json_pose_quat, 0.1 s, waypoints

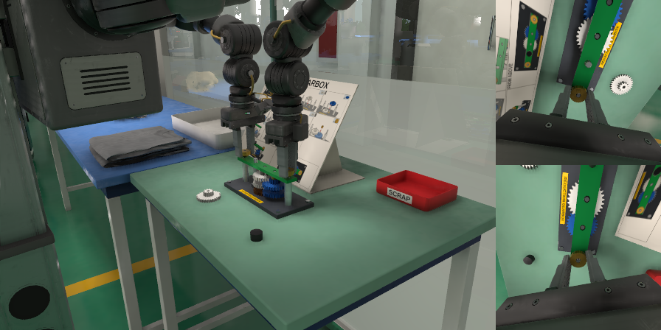R 438 -139 900, 0 0 -100, 96 27 0, 28. L 455 51 900, 0 0 -100, -100 2 0, 28. Base. Camera -143 -775 1220, 56 76 -33, 80 -60 -5
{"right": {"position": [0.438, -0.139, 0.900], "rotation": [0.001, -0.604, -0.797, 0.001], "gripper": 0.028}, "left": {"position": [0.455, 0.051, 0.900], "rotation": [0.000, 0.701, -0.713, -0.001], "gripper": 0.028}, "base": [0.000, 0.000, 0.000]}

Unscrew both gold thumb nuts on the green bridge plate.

{"right": {"position": [0.438, -0.139, 0.901], "rotation": [0.001, -0.272, -0.962, 0.001], "gripper": 0.000}, "left": {"position": [0.455, 0.050, 0.901], "rotation": [-0.002, 0.912, -0.411, 0.003], "gripper": 0.000}}
